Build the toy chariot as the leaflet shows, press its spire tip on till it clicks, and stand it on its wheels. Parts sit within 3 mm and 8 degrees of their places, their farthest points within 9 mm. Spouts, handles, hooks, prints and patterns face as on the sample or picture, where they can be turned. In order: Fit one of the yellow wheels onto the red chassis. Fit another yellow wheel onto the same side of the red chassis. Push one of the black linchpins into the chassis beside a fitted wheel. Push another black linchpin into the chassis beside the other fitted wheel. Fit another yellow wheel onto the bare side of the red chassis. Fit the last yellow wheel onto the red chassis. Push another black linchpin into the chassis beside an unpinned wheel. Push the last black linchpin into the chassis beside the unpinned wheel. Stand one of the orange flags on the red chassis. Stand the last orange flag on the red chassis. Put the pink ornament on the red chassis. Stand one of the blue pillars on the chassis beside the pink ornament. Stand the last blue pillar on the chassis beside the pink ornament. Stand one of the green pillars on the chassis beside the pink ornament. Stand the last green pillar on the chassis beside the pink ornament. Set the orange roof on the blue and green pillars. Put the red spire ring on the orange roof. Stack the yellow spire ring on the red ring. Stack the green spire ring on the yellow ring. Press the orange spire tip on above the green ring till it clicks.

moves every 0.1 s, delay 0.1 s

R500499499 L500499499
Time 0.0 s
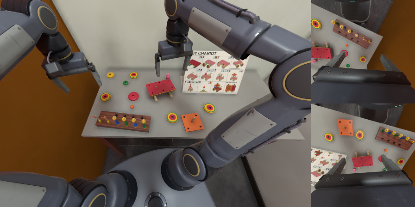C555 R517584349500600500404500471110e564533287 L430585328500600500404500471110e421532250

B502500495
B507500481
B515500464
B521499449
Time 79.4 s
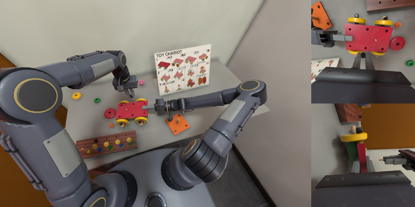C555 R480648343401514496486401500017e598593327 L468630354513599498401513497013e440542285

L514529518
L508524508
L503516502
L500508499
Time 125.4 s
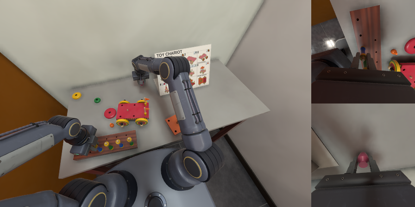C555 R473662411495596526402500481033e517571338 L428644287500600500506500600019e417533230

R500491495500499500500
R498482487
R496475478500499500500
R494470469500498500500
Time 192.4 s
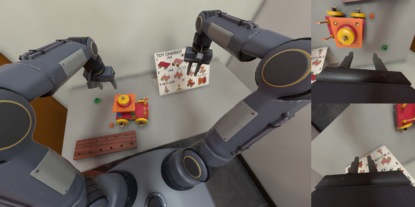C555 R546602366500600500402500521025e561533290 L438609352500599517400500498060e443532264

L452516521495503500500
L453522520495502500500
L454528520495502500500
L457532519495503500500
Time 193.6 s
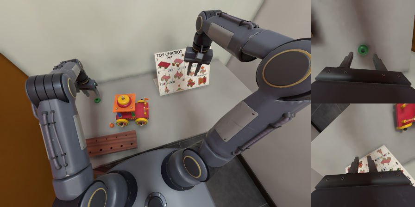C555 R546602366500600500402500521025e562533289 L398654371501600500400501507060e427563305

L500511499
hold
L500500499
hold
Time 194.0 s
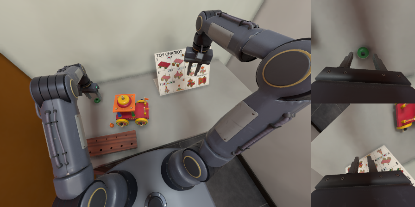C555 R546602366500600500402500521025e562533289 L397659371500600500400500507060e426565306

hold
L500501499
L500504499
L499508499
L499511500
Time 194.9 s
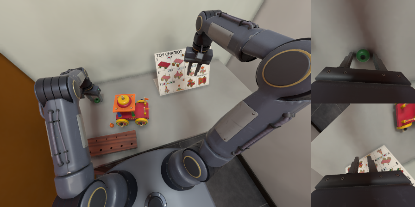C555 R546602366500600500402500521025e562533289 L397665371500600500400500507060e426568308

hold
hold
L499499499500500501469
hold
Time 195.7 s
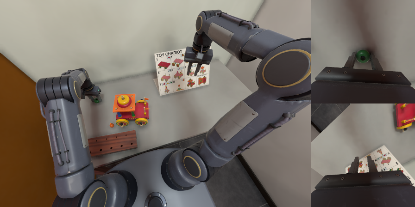C555 R546602366500600500402500521025e562533289 L397666371500600500400500507042e426569309

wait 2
L500494499
L501488499
L504478497
L508468495
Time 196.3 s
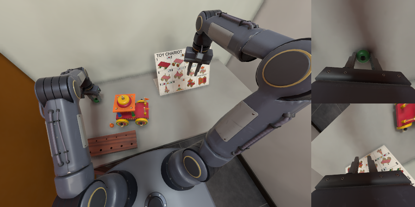C555 R546602366500600500402500521025e562533289 L397664371500600500400500507041e426568308

L516459492500499500500
L522455488499498500500e517472482
L528454485499498500500e520471479
L533454483500498500500e520471475
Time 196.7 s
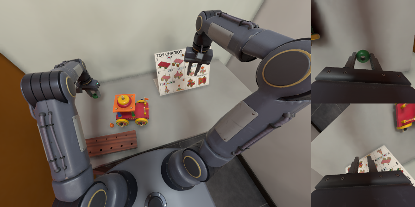C555 R546602366500600500402500521025e562533289 L404648368499600500400499505041e431557301

L536456482500497500500e519473473
L537459481500497499500e518476473
L538462480499497500500e517478473
L542463479499498500500e517480471
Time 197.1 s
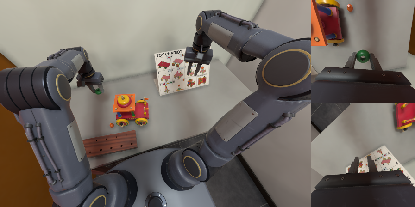C555 R546602366500600500402500521025e562533289 L417631362499600500400499502041e439545289

L543469478500498500500
L545472477500497500500
L546478477
L546484477500498499500
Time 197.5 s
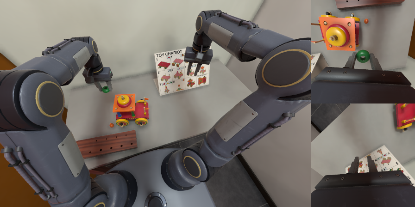C555 R546602366500600500402500521025e562533289 L437615351499600500400499497041e446536276

L540492479500498499500
L531499484499498500500
L520503489
L511504494
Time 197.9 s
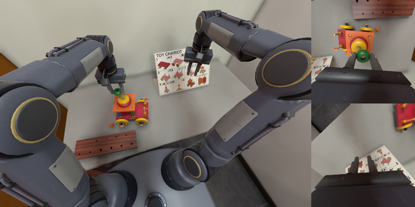C555 R546602366500600500402500521025e561533290 L454611343499600500400499494041e451533268

L503503497
hold
hold
hold
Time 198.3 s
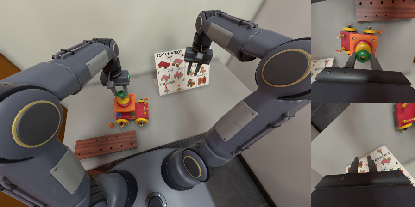C555 R546602366500600500402500521025e561533290 L457612342499600499400499494041e452533267

hold
L499501499501500500500
L500503498
L500504498
L499504499
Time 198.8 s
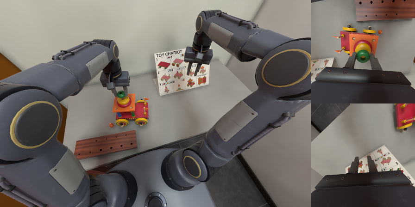C555 R546602366500600500402500521025e562533290 L457613342499600500400499494041e451533267

L499505499
L500505498
L500505498
L499505499
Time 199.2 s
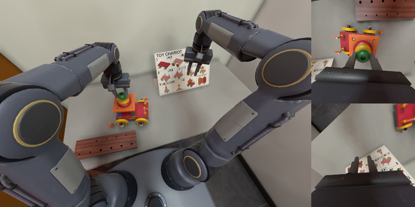C555 R546602366500600500402500521025e562533289 L457616342499600500400499494041e452533267

L499505499
L499505499
L499506499
L500505499
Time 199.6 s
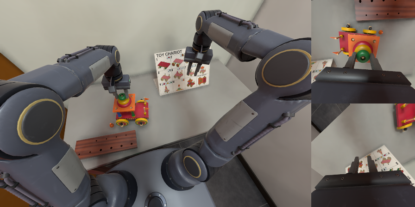C555 R546602366500600500402500521025e561533290 L457618342499600500400499494041e452533268

L500505499
L500505499
L499504499
hold
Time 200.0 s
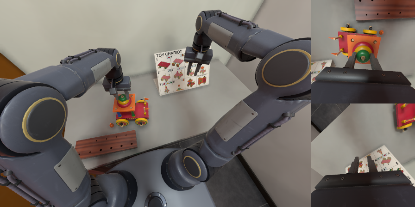C555 R546602366500600500402500521025e561533290 L457620342499600500400499494041e452533269

hold
L499500499500500500514
L500499499
hold
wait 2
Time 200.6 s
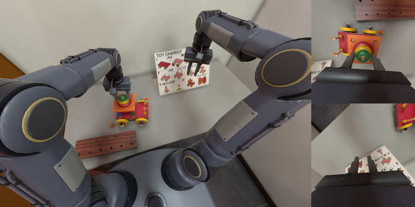C555 R546602366500600500402500521025e561533290 L457620342500600500400499494055e452533269

L499498498
L499494499
L499489499e502499497
L497481497501502500500
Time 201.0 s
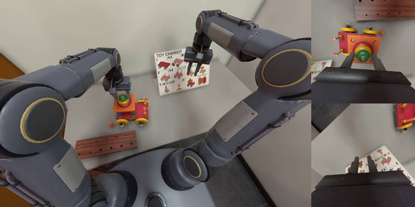C555 R546602366500600500402500521025e561533290 L457620342499600500400499494055e452533268

L493475493501505499487
L485474488503511498500
L478480484505517498500
L472495479506523498500
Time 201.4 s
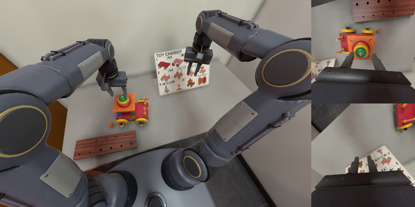C555 R546602366500600500402500521025e561533289 L454610339501600502400501503055e447531262

L469511477507528497500
L471526478507529497500
L474535480507529497500
L479541484507528497500
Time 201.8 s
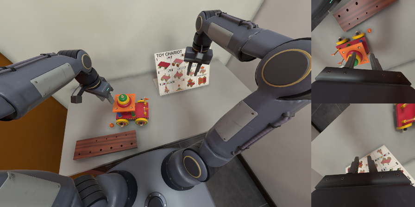C555 R546602366500600500402500521025e562533290 L442614331508599511409503541042e433529251

L483546487507525497500
L488551489505520498500
L492552492503514499500e500505529
L496548496502507499500e502507534
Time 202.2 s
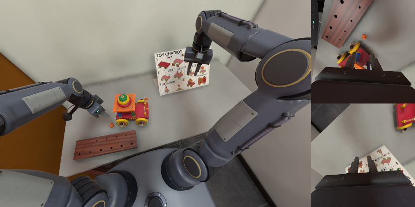C555 R546602366500600500402500521025e562533290 L435631326517597515428501569042e427531253

L499542498
L500531499
L500518499
L500508499
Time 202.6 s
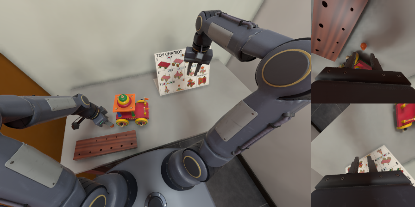C555 R546602366500600500402500521025e562533289 L433652324519597516434501575042e427534266

L500503499
L500500499
hold
hold
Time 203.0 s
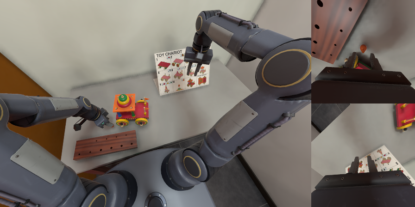C555 R546602366500600500402500521025e562533290 L433655324519597516434501575042e426535268

L500502499
L500506499
L500512499500500501500
L500517499
L500518499
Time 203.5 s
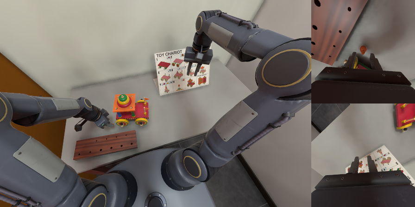C555 R546602366500600500402500521025e562533290 L433657324518597516434500575042e426536271

L500516499
L500511499
L500506499
hold
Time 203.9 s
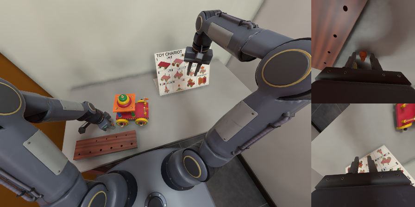C555 R546602366500600500402500521025e562533289 L433664324518597516434500575042e425539277

L500500499
L500499499500500500470
hold
hold
hold
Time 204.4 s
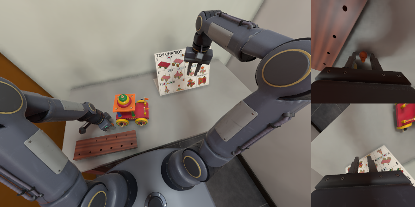C555 R546602366500600500402500521025e562533289 L434665324518597516434500575042e424539277

hold
hold
hold
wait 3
L500495499
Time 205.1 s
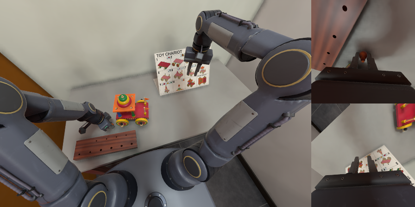C555 R546602366500600500402500521025e562533290 L433665324518597516434500575024e424539277

L500489499
L500478499
L500466499
L500454499
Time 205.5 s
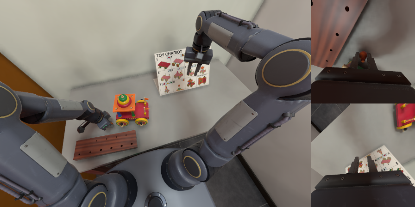C555 R546602366500600500402500521025e562533289 L433660324518597516434500575024e426537273

L500448499
L502444501
L505445503500499500500e500493465
L509446507500498500500e501495473
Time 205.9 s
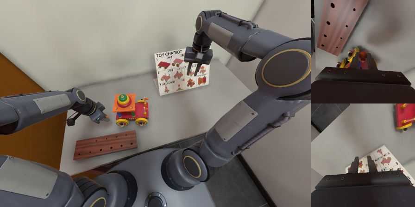C555 R546602366500600500402500521025e562533290 L434639324518597516434500575024e426531255

L515448510500497500500
L521452515500496500500
L526457519500496500500
L531469522500496500500
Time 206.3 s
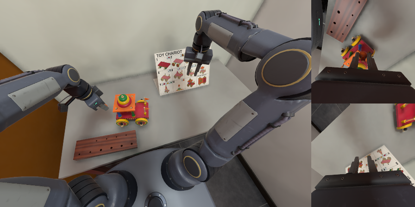C555 R546602366500600500402500521025e562533290 L440616329517597517431499572024e427530247

L534481524500496500500
L531495522500496499500
L525506518500497499500
L516510511
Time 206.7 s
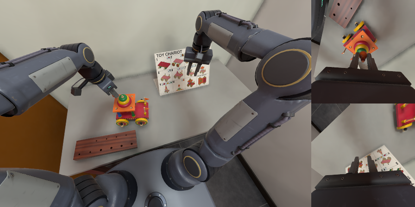C555 R546602366500600500402500521025e561533290 L453608339516597517427500568024e434530254

L508509505501499500500
L502505501
hold
L499500499
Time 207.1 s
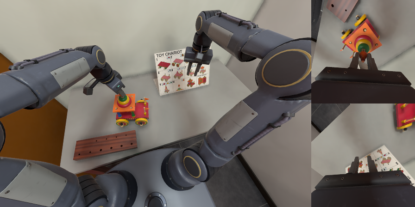C555 R546602366500600500402500521025e562533290 L458611342516597518425500566024e437530258

hold
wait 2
L499501498
L499503498
L499504499
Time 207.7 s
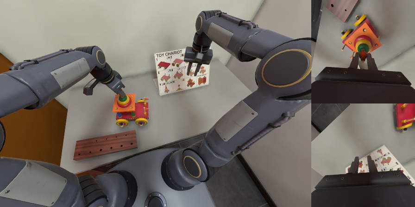C555 R546602366500600500402500521025e562533290 L458612342516597518425500566024e437530258

L499505499
L499505499
L500505498
L500507498
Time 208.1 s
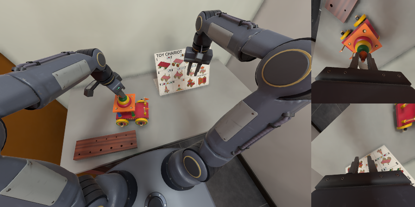C555 R546602366500600500402500521025e561533290 L457614343516597518425500566024e437530259

L499509499
L499509499
L499510499
L499509499
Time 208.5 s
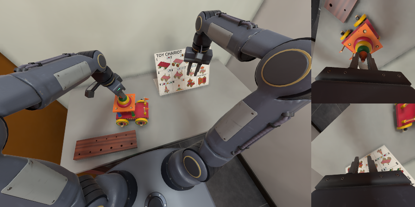C555 R546602366500600500402500521025e561533290 L458615343516597519425500566024e437530259

hold
hold
R494501496501499500504 L499504499499500501513
R487504491502499500500 L499500498
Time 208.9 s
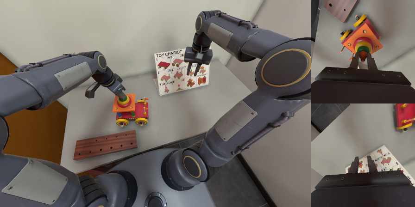C555 R545602366500600500402500521025e561533290 L458615343516597519425500566024e437530260

R477509484504498500500 L500499498
R468513477506496499500
R459517470508495499500
R453519466509494500500 L499498499
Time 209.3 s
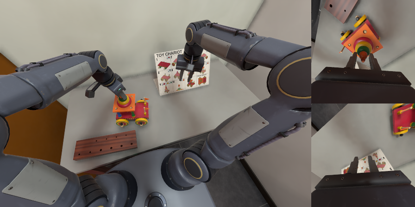C555 R537606360500600506402499518029e564532284 L458615342516597518425500566037e438530259

R451520465509494500500 L499495499
R451521466509494500500 L498491499e502499496
R451521466509494500500 L492486496
R451521465508495499500 L484482493
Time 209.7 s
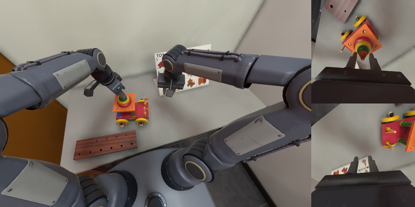C555 R513616344500598521400498507029e566532280 L457613342516597518425500566037e438530259

R451520465508495499500 L470483489499500501500
R451521465509494500500 L457486485498500502500
R454524468508494500500 L447490481498500502500
R459528471507495500500 L442493479498500502500
